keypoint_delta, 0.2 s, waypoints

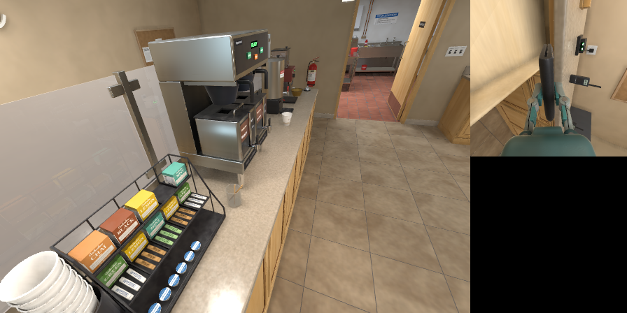R -650 891 3313, -82 43 38, -40 -90 17, 16. Base. Camera 1800, -5 55 83, 100 9 0

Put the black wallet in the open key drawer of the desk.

R460498481512516491520548488 B500500500
